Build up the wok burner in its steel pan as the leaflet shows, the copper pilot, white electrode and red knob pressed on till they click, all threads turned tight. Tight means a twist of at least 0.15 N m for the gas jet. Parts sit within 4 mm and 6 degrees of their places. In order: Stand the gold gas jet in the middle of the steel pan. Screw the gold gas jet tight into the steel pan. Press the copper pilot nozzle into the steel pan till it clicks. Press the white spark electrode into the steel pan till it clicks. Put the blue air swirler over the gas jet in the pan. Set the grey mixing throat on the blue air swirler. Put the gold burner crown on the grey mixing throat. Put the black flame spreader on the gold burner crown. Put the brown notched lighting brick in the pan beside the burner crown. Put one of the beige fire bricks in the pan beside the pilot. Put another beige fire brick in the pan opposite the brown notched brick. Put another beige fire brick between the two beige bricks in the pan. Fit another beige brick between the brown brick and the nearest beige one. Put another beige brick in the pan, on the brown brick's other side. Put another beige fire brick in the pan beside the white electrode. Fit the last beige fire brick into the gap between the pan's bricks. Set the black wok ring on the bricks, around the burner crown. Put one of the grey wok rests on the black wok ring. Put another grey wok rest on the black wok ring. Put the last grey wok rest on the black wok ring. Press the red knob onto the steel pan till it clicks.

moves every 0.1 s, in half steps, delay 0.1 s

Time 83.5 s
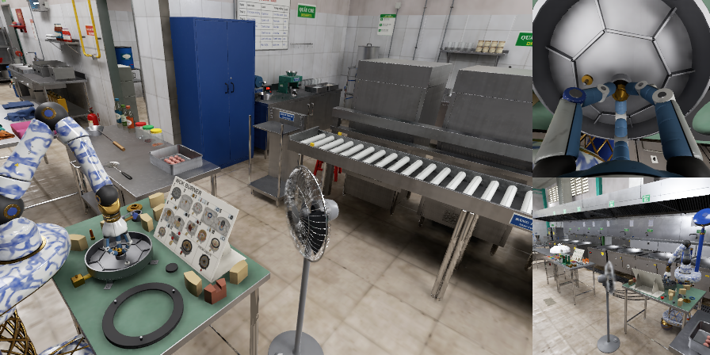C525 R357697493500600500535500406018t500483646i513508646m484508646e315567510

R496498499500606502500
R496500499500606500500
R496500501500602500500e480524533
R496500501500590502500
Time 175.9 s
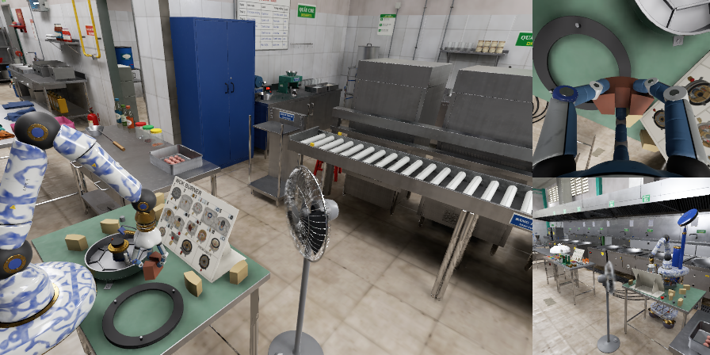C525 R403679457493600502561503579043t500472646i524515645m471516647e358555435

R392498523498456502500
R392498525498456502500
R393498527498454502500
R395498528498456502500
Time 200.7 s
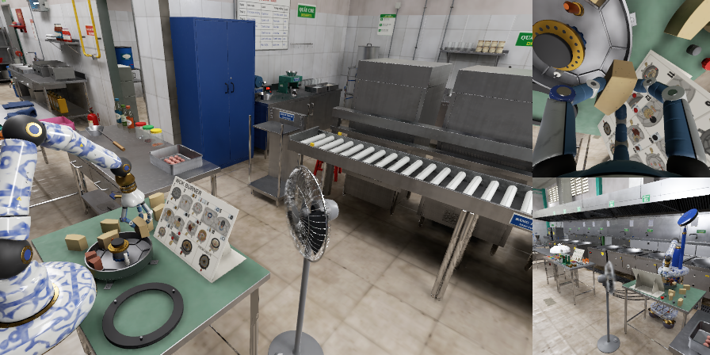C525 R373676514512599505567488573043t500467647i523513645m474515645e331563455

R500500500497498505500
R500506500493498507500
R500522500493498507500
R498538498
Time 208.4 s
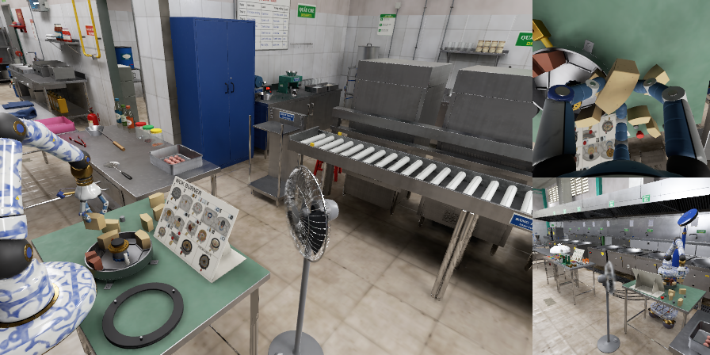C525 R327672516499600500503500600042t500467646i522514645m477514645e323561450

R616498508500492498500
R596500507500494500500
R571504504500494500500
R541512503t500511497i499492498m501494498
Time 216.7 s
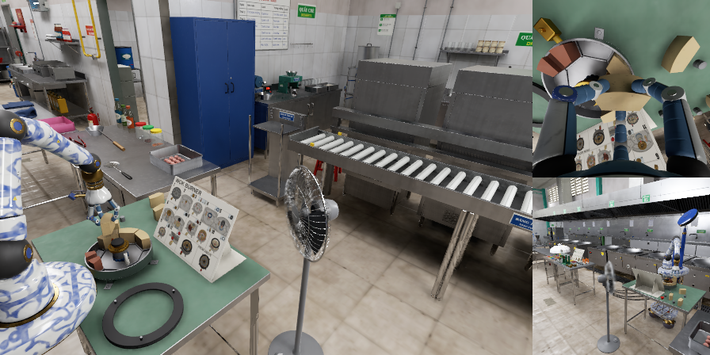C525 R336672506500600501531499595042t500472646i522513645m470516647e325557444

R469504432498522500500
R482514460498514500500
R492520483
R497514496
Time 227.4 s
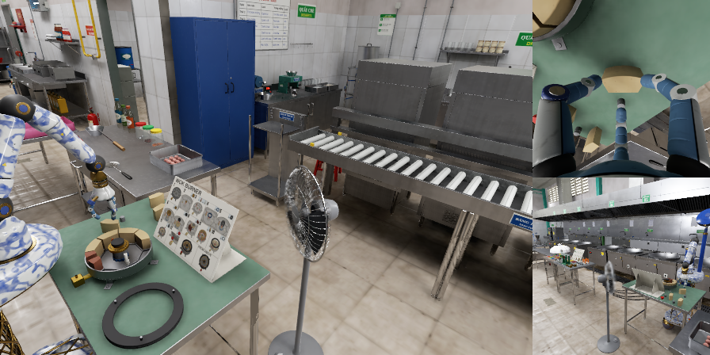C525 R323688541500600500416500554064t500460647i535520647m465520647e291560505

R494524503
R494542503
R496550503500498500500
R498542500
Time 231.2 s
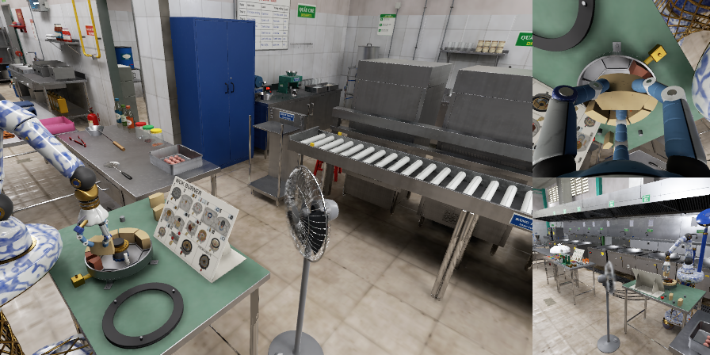C525 R356670468499600501412499547043t500472646i523513646m471517647e299549472

R501522496
hold
hold
hold
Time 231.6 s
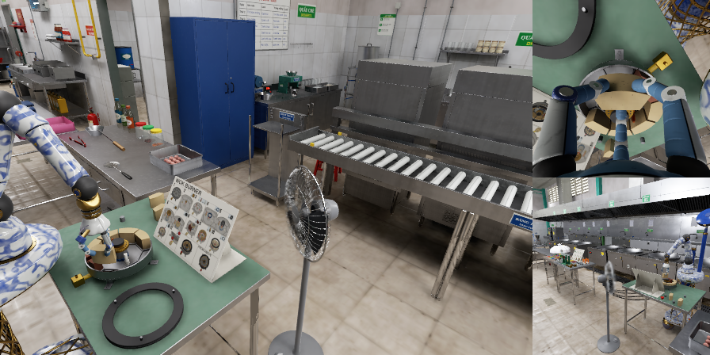C525 R357676466499600500412500547043t500472646i523513646m471517647e304551475

hold
R506502497502496502500
R510510497503492504500
R510524497t500505498i492501497e532512500
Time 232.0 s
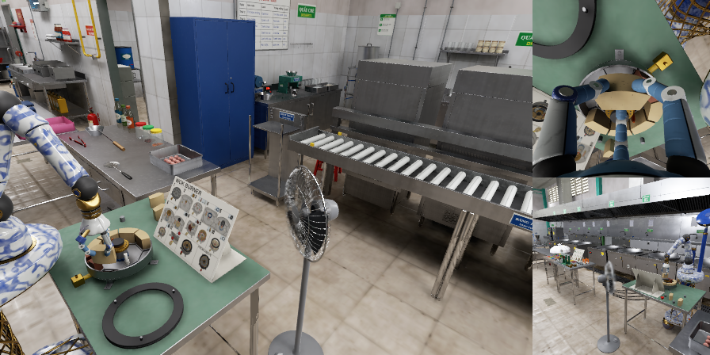C525 R357676466500600500412500547043t500472646i523513646m471517647e305551475

R504538499e538514495
R500546498e542516494
R500548500e544518494
R500540500e537516491
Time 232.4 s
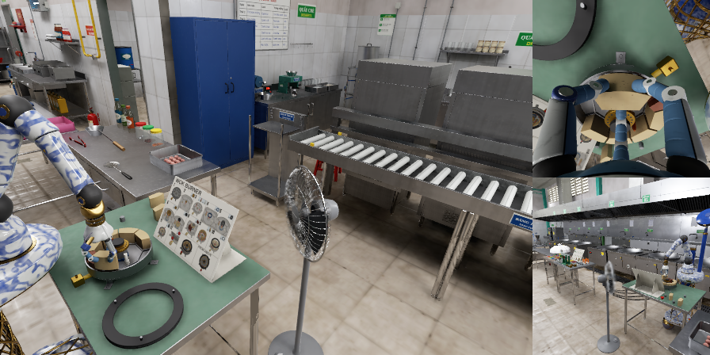C525 R358684466498600501410497544043t500472646i523513646m471516647e313555475

R500530498500498498500i493501498m515491494e527512490
R500520498e519510491
R500514500e513508492
R500506500e505504493
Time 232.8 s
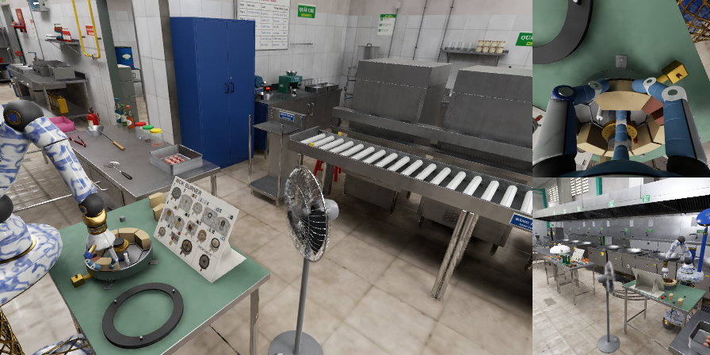C525 R358691466498600501410498543043t500472646i523513646m471517647e320557474

Re502502498
hold
hold
R500498498t500504499i495501499m512493496
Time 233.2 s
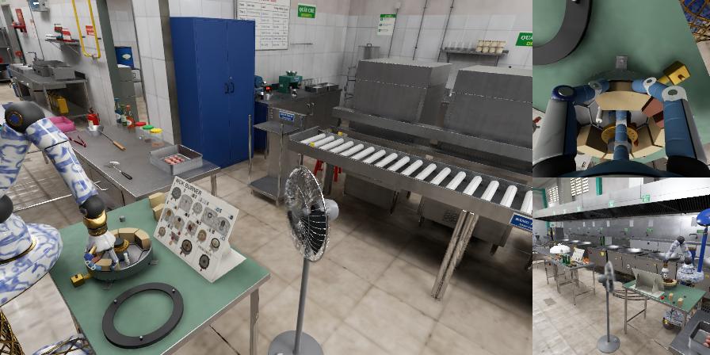C525 R358692466498600501410498543043t500472646i523513646m471517647e321558473

Rt500501500i498500500m504498499
R500498498t500499500i501500500m499500500
Rt500499500i501501500m499500500
R500498498t500498500i502501500m499500500
Rt500497500i502502500m499501500
Rt500495500i505503500m497502499
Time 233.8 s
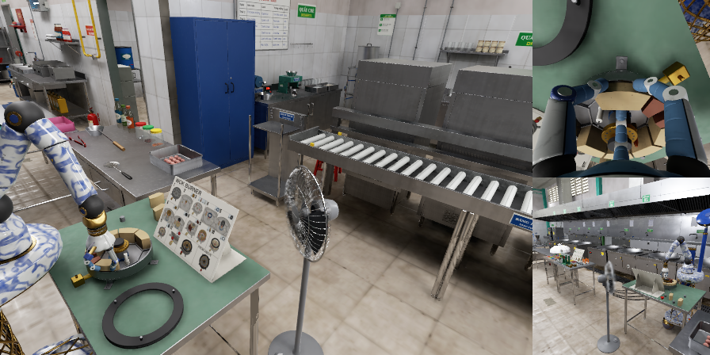C525 R358692466498600501410498543048t500470646i525514646m468518647e321558473

Rt500495500i506503500
Rm499500499
Ri503502501m501499500
R500496500t500499500m502499500
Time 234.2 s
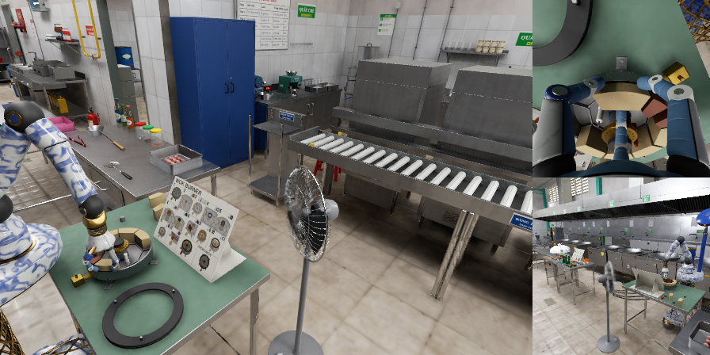C525 R358692466498600501410498543057t500465646i530517646m466519646e321558473

R500478502e482490488
R499458506500502500500e463478481
R497436525500508502500e443472482
R499426551500514502500t500497500i503502499m498501500
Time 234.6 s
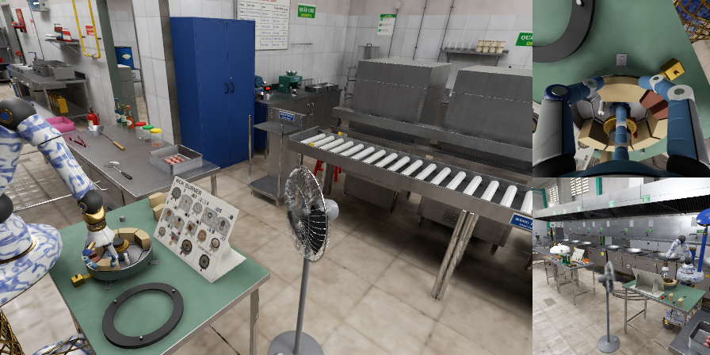C525 R358688466498600501410498544057t500464646i531518647m468519647e317555471

R499444583500520502500t500496500
R498472607500526502500i503501500m498501500
R498492619500532502500
R498498621502532502500
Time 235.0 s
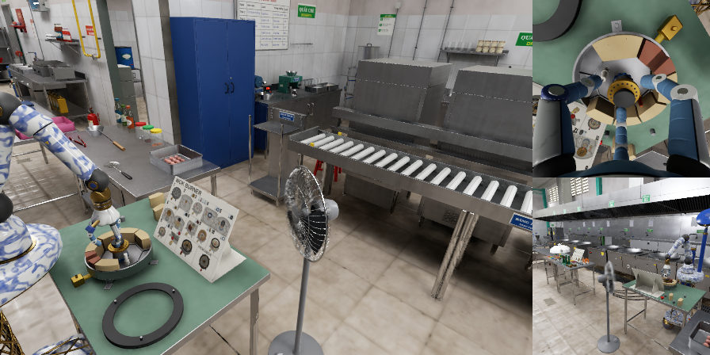C525 R358676485498600501419498558063t500460646i534520646m466520647e307552473

R496498622502532502500
R496498622502532502500
R496500622502532502500
R498500619502532502500
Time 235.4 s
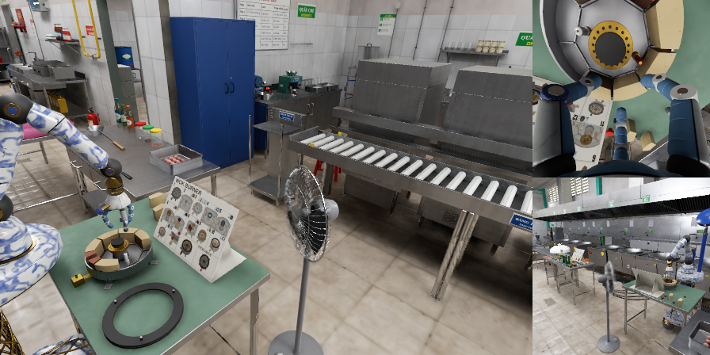C525 R357676510497600501435497576064t500460646i535520647m466520647e307554483

R498500619502532502500
R498500619502530502500
R498500619502530500500
R498500619502532500500e495538567
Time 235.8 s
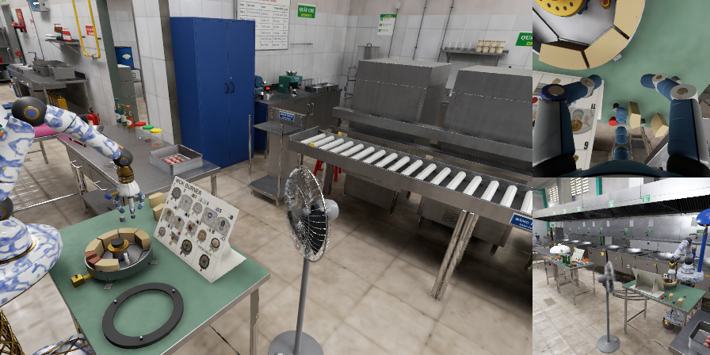C525 R356676535496600502454497589064t500460646i535520647m466520647e308560496

R498500619502532502500e493542570
R496500622502532502500e497548567
R498500619502532502500
R498500617500530500500
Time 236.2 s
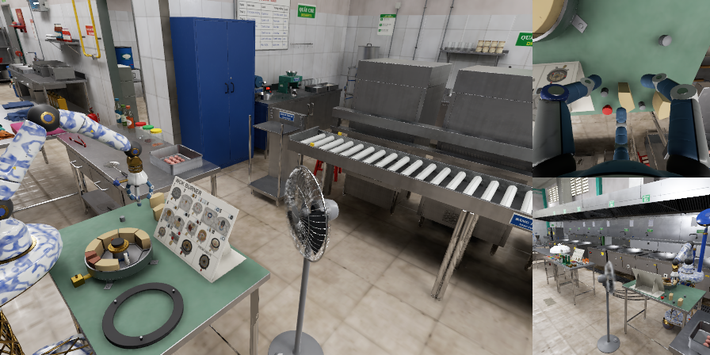C525 R355676561496600502476497597064t500460646i535520647m466520647e307569511

R498500619500530500500
R498500619502532502500
R500500619504532501500
R499506615502530502500
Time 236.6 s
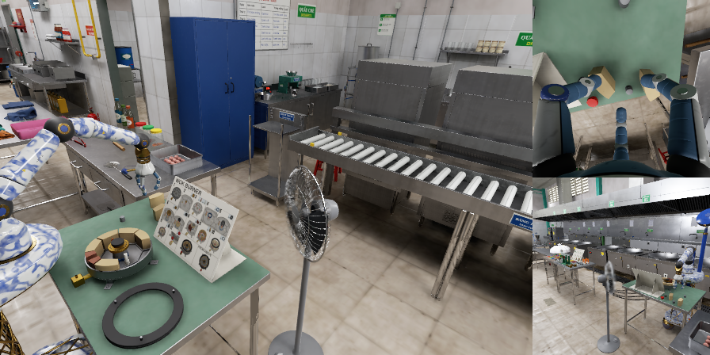C525 R355676586495600502499498600064t500460646i535520647m466520647e308583524

R499530593502524500500
R501552566502516500500
R501554536
R504542514
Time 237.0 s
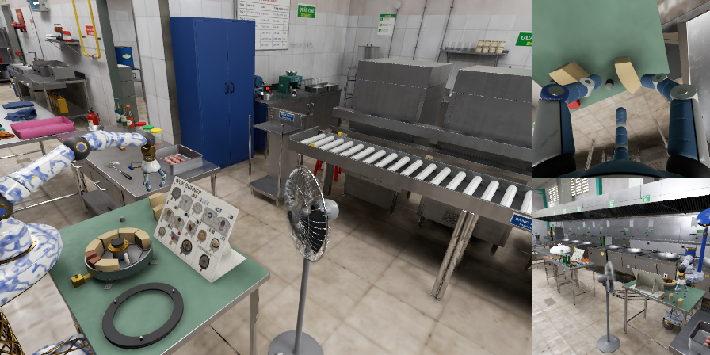C525 R354683603495600502514498599064t500460646i535520647m466520647e313605533

R504522501504502499500
R502508500
hold
hold
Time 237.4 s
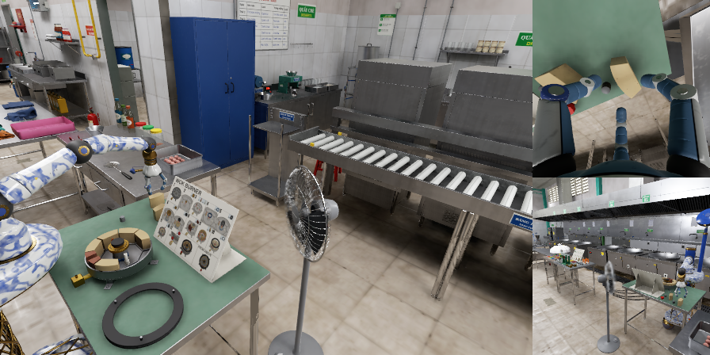C525 R354688604495600504515497599064t500460646i535520647m466520647e314610534

hold
R498510498500502500500
R494524497
R494542497500502500500
R496552499500502500500
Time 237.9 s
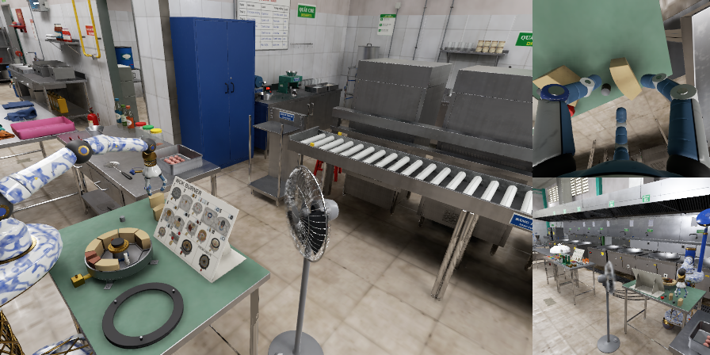C525 R353690604495600504516497599064t500460646i535520647m466520647e313609534

R498546500
R498532500t500502500i497499500m502499500
R500514500t500504500i495498500m504498500
R500506500t500504500
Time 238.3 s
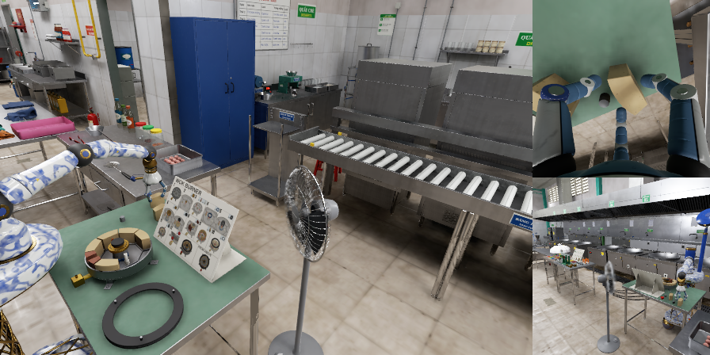C525 R353699604495600504517497599063t500460646i534520647m466520647e313613535

Rt500504500i496497500m504497500
Rt500504500i496497500m504497500
Rt500504500i496497500m500501500
Rt500504500i495498500m499501500
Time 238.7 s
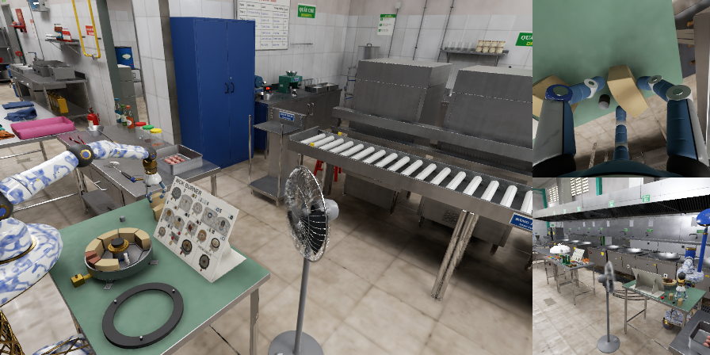C525 R353700604495600504517497599052t500466646i529516647m470517647e313614535

Rt500504501i499500500
Rt500504501
Rt500505500i501500500
Rt500503500
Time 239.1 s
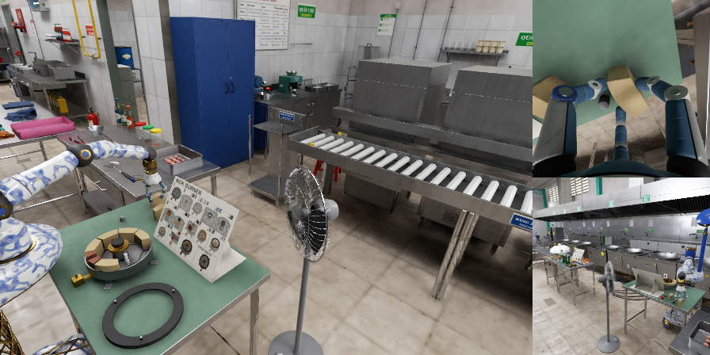C525 R353700604495600504517497599049t500471647i528516647m469517647e313614535

R500500500t500503499i494497498m505498499
Rt500506497i489494496m509495497
Rt500509496i486492495m512493496
Rm510495497
Rm509498498
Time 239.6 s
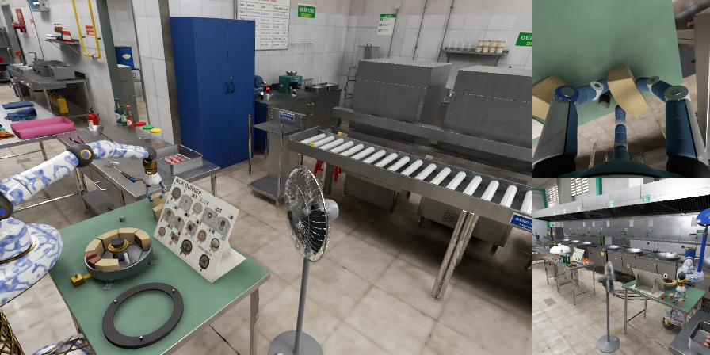C525 R353700604495600504517497599043t500474646i527516646m472514645e313614535

Ri488492496m508501499
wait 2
R500480500
R499458496i488491496m508502498
R502424488
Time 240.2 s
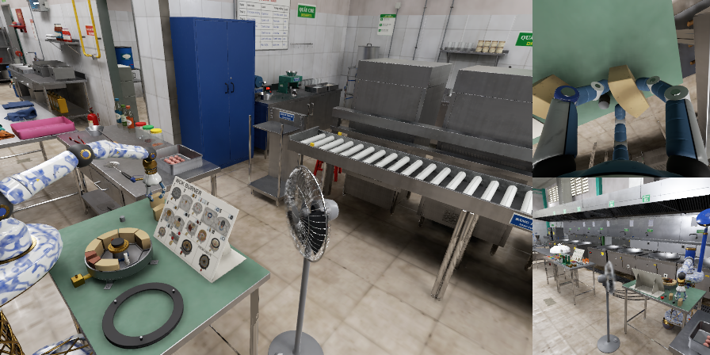C525 R353699604495600504517497599042t500475646i527516647m474513646e313613535

R504396473
R508390453e480406472
R511400432
R514424409498502500500
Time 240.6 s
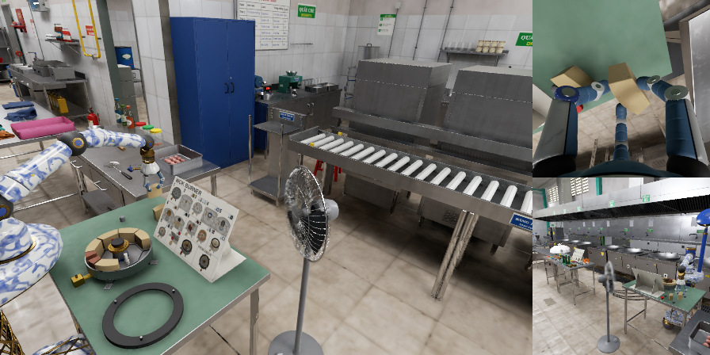C525 R354680598496600505517496599041t500475645i529516647m475514645e310598531

R517444391t500505499i487490495m506502499
R518468380498502502500
R518484378
R518494377498502500500
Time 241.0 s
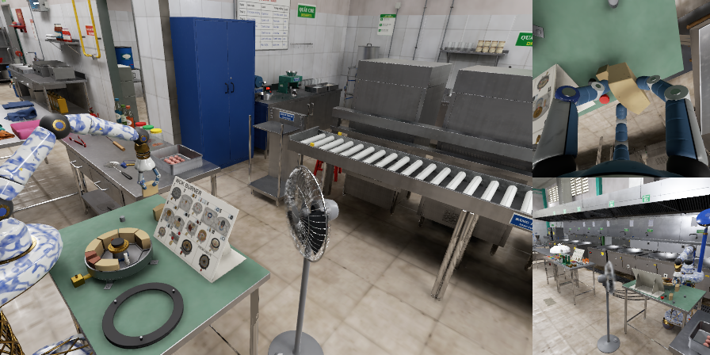C525 R357669578496600505518496598042t500475646i529516647m476515645e307578519

R517496375
R517498373498502500500
R518498377
R518498377e499466450
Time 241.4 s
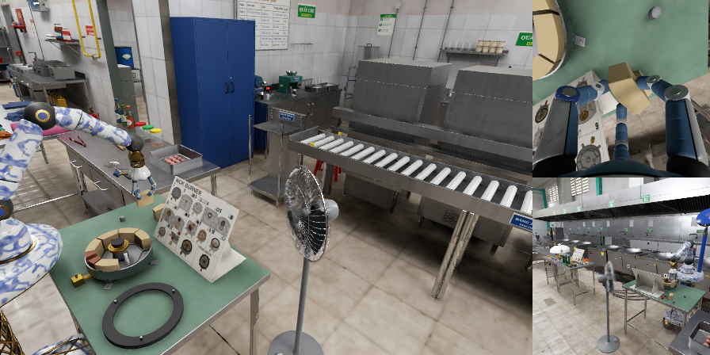C525 R361668552496600505519496598042t500475646i529516647m476515646e306566506

R518498378498502500500t501505498i486491494m504502499
R518498377
R519498374
R518498377498502502500
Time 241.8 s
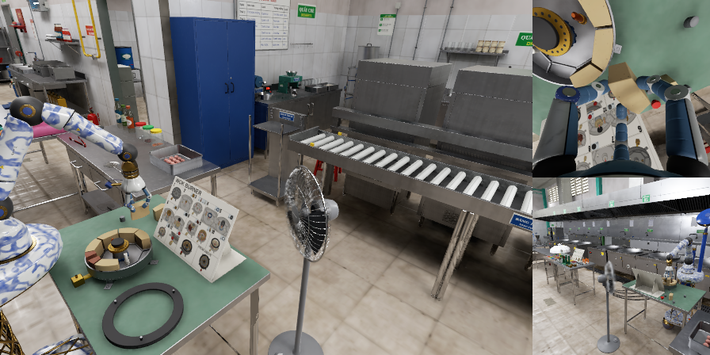C525 R365668526496600505520496598042t500475646i529516647m475515646e306559495

R518498378
R518498380498502500500
R518498380
R518498378
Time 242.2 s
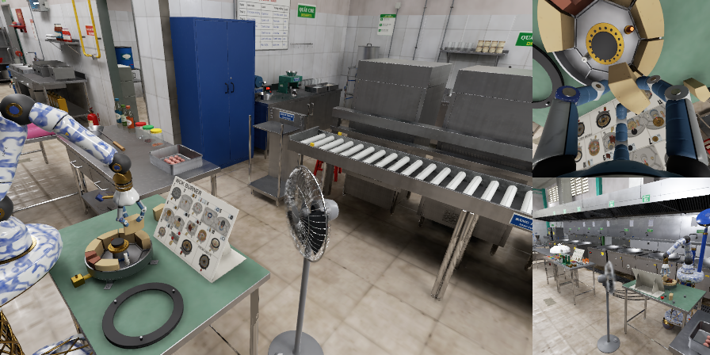C525 R369668501495600505521496598042t500475646i529516647m475515646e308555485

R516500383500502500500
R513510405
R509524432498502500500
R505532465
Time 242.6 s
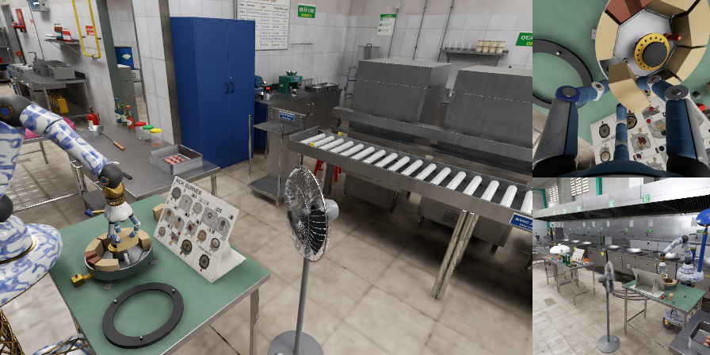C525 R372669477495600505522496597042t500475646i529516647m475515646e312555477

R502530488
R500518498
hold
R500498500
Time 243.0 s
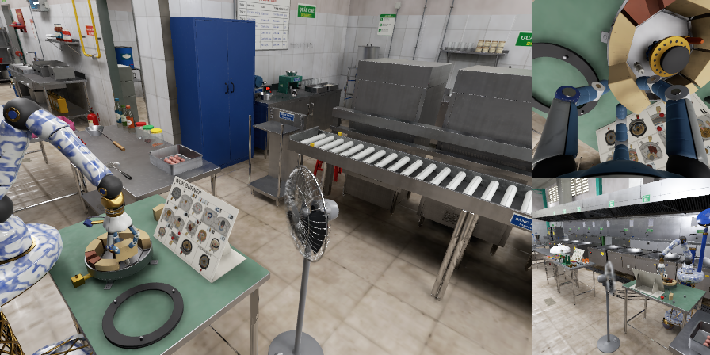C525 R373675472495600504523497597042t500475646i529516647m475515646e317557478

hold
hold
hold
R500498500503504495500
R502498500505508491500
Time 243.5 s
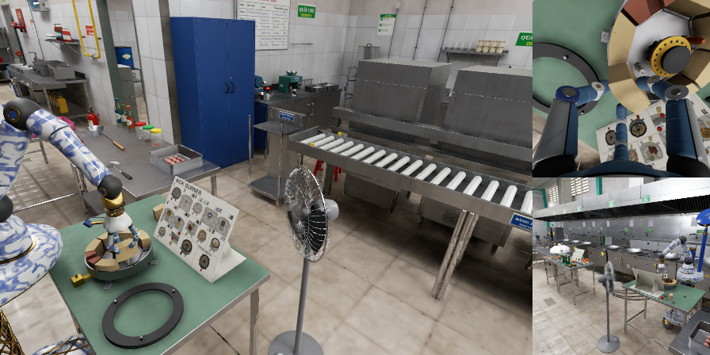C525 R373675472496600504523497597042t500475646i529516647m475515646e317557478

R504498497507510489500
R504502499509512489500
R502518498
R502532498503504495500
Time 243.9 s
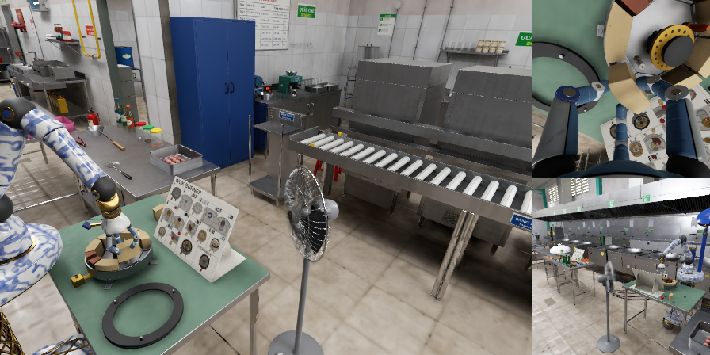C525 R374676472504599509530490595042t500475646i529516647m475515646e315555475

R500546500e532518512
R500550500e536522513
R500544500e533522506
R500534498e526518498
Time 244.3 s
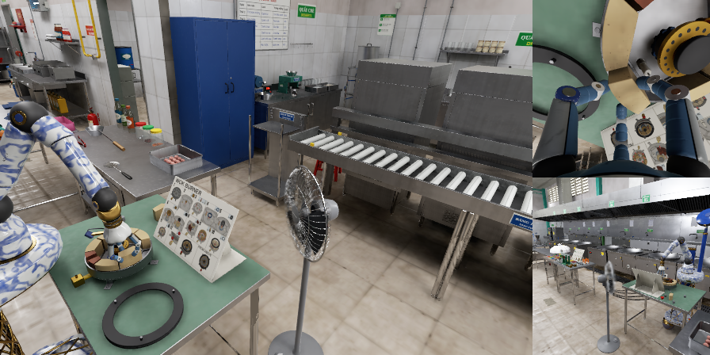C525 R374686472505599510531489595042t500475646i529516647m475515646e321559477

R498524498e518512498
R498516500e514508498
Re508504499
R500500500
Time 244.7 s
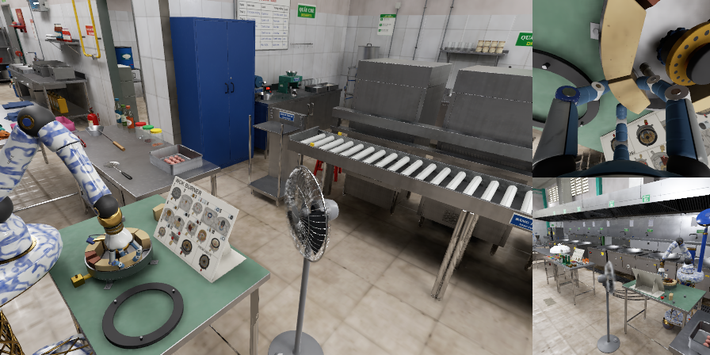C525 R374692472505599510531489595042t500475646i529516647m475515646e326562477

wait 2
Rt500502499i493495497m502501499
R502498498t500501500i499500500m500500501
Rt500499500i501500500m499501500
Rt500498500i501501500m498501500
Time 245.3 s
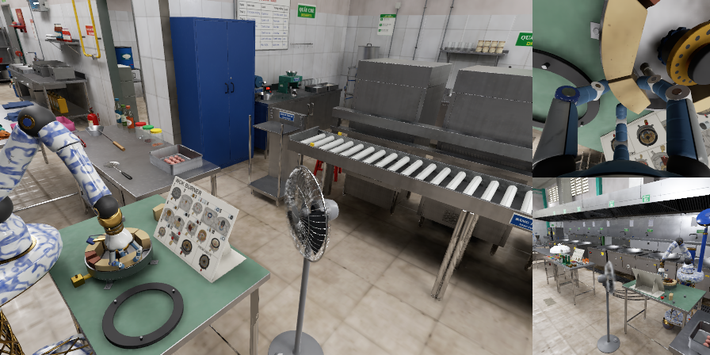C525 R374692472505599510530489595044t500474646i530517647m475515646e326562477

R500498500t500497500i501501500m498502500
Rt500497500i501501500m497502500
Rt500492500i503502499m495503500
Rm496502500
Rt500494500i500501499
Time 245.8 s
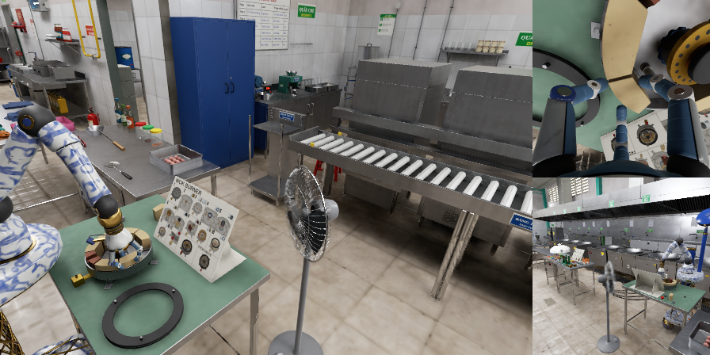C525 R374691472505599510530489595054t500467646i533518647m470518646e326562477

Ri498500500m499500501
R500496500i498499500
R500480500
R499460504
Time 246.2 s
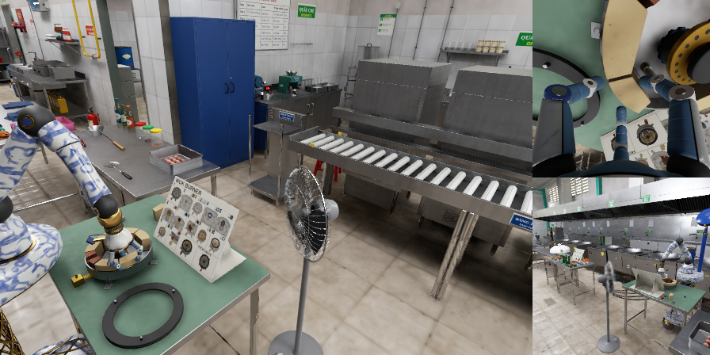C525 R374691472505599510531489595057t500463646i532519646m469518647e326562477

R496436515
R494426527498498500500t500497500i503502500m497502500
R487446552496494503500
R482476579496490503500
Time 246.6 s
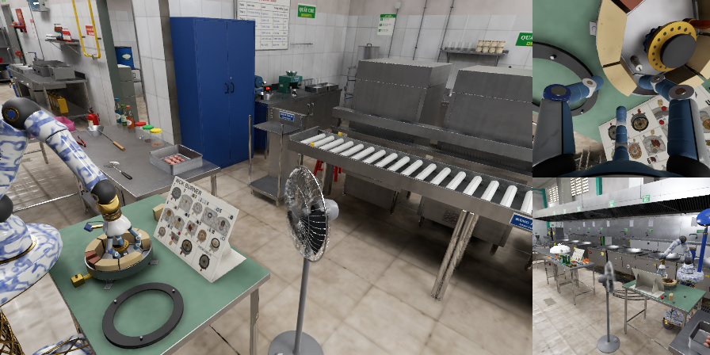C525 R373678476505599510530489595060t500462646i533519646m467519647e316556477

R480496604496488503500
R479498616496488501500
R482500622498486500500
R486500623498486500500
